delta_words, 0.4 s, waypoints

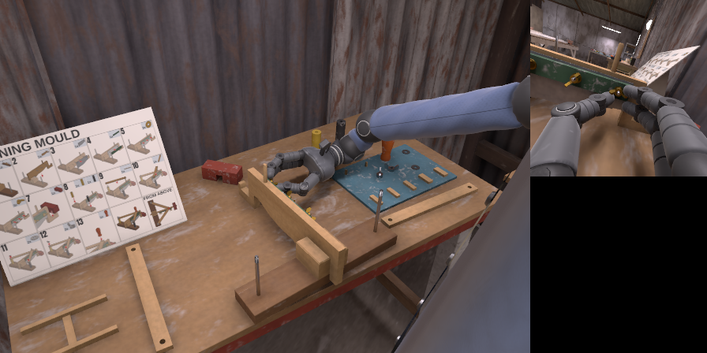R 9 692 924, -83 2 -56, -55 -25 80, 13, tips 0 -19 177, 15 17 178, -15 17 178. Base. Camera 1593, -2 59 81, 100 3 0

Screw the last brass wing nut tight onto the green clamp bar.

R right 15 up 1 away 13 tipaway 13 tipleft 8 open 5t500498499i500506500m500505500
